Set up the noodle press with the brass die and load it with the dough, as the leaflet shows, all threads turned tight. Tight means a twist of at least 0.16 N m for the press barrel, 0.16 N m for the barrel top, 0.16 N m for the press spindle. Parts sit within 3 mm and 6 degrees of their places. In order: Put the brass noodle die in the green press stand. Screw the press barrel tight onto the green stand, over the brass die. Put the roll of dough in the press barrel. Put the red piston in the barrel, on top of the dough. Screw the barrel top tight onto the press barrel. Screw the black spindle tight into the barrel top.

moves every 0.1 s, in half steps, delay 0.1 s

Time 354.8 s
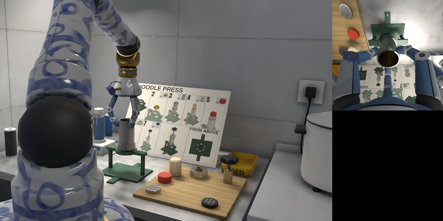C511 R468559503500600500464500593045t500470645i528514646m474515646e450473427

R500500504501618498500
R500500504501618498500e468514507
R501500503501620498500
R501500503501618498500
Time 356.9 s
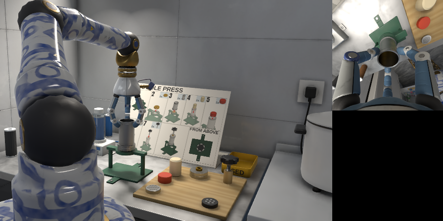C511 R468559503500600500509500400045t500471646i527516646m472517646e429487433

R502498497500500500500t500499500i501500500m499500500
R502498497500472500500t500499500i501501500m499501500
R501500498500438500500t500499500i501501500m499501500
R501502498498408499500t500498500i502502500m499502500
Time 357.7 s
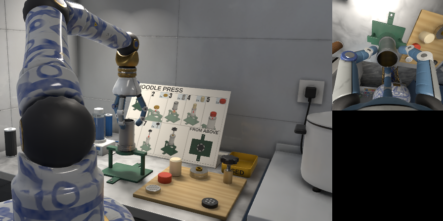C511 R468559503500600500586500449059t500463646i532519646m467520647e435481431

R500500500500382500500m500499500e519482495
R500498500499382502500
R500500500497380501500
R501500498500382500500
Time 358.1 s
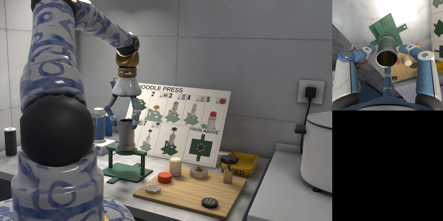C511 R468559503500600500597500525061t500461646i533519646m467519647e439478430

R500500500500382500500e522488494
R500498500499382502500
R500500500499382502500
R500498500500382500500
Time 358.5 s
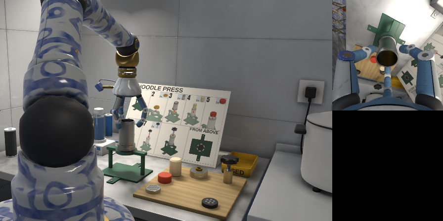C511 R468559503500600500531500595061t500461646i533519646m466519647e446474428

R501500498500384500500
R500500500499402502500e517496498
R500500500499422502500t500502501i498499500m503499500
R500500500500454500500t500507501i493496500m507496500
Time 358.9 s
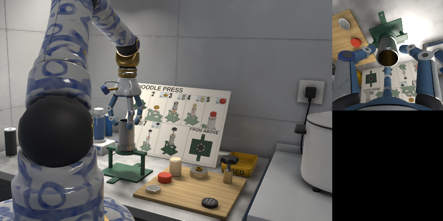C511 R468559503500600500461500592061t500461646i533519646m466519647e450473428

R500500500500486500500t500511500i490494500m511494500
R500500500500528500500t500506500i496498500m504498500
R500500500500564500500t500505498i494497498m506496498
R500500500500592500500t500510496i486493494m512492494
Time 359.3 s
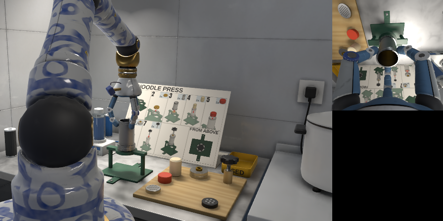C511 R468559503500600500456500590048t500467647i529516647m473516647e450473428

R500500500501610498500t500515494i480489491m518489491
R500498500501618498500i481490492
R500498500500618500500m517490493e469514506
R500498500500618500500i482491493
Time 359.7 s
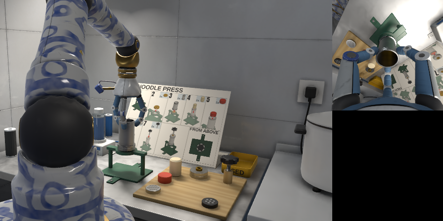C511 R468559503500600500535500594045t500468646i527515646m474515646e444475429

R500496500501618498500
R500498500501620498500
R500498500501620498500
R502496501501620498500e471518507
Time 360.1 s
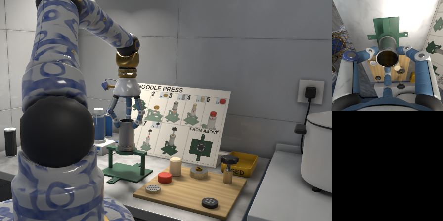C511 R468560503500600500595500531045t500469646i526515646m474515646e439478430

R502496501503618499500
R501496503503618499500
R502496501500618500500
R502496501500618500500i484489493m519489491e475526509
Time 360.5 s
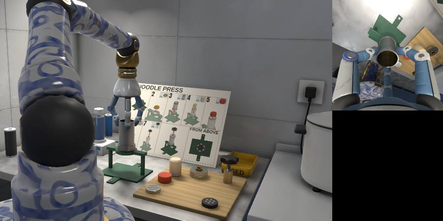C511 R468560503500600500584500446045t500469646i526516646m473515646e434482431

R502496501501616498500
R501496503501600498500
R502496501501576498500t500510497i488492495m514491494
R502496501501546498500t500503499i496497498m505497498
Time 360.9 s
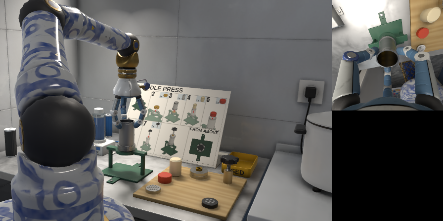C511 R468560503500600500521500402045t500469646i526516646m473516646e429486433

R502496501500514500500t500499500i500500499m499500500
R502496501500474500500t500498500i501500500m499500500
R502498501500438500500t500498500i501500500m498500500
R501500498500408500500t500497500i502501500
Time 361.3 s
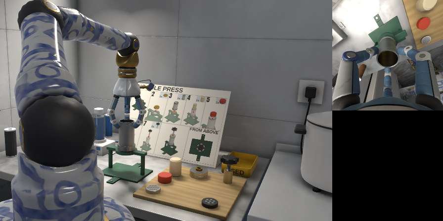C511 R468559503500600500516500401049t500468646i527517646m471517647e429486432

R500500500500388500500t500495500i504502500m496503500e517482494
R501500498500382500500i505502500m496503499
R500500500499382502500m497502500
R500500500497380501500
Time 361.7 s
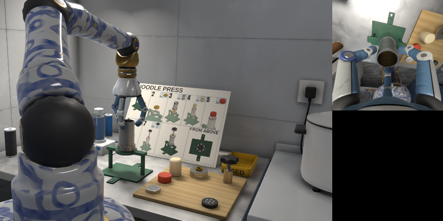C511 R468559503500600500586500450058t500463646i532519646m467519646e435481431

R503500499498382499500e521484496
R500498500500382500500
R500500500499382502500t500499501
R500500500499382502500
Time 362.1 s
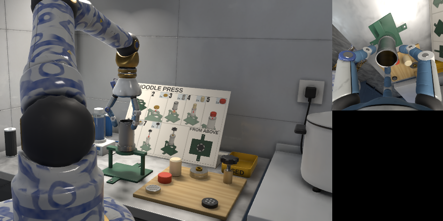C511 R468559503500600500597500525060t500462646i533519646m467519647e438478430

R500500500499382502500e522488494
R500498500500380500500
R500500500500382500500
R500500500499382502500
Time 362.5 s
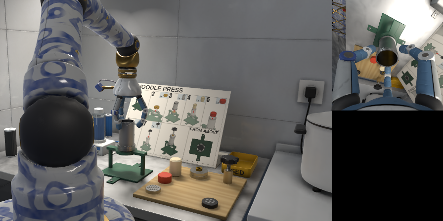C511 R468559503500600500531500595061t500461647i533519646m467519647e446474428

R501500498499384502500
R500500500500402500500e517494498
R500498500500424500500t500504500i498499501m503498500
R498500499498454499500t500509500i493496501m507496500
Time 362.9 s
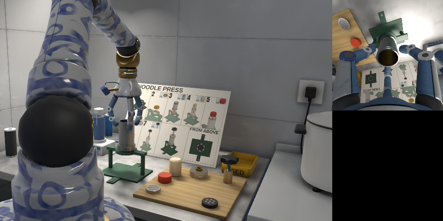C511 R468559503500600500455500589061t500461647i533519646m467519647e450473428

R500500500500486500500t500513500i490494500m511494500
R500500500500528500500t500503499i497498499m503498499
R500500500500564500500t500506497i493496497m507496497
R500500500500592500500t500512495i485492493m513492494
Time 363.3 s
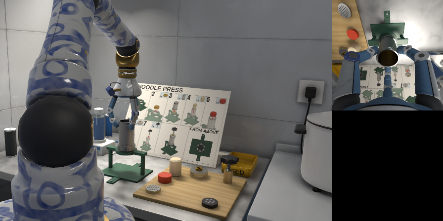C511 R468559503500600500456500590048t500468647i529516647m473516647e449473428

R500498500500610500500t500516494i481490492m517490493
R500498500501618498500m516490493e469512506
R500498500501618498500
R500496500503618499500
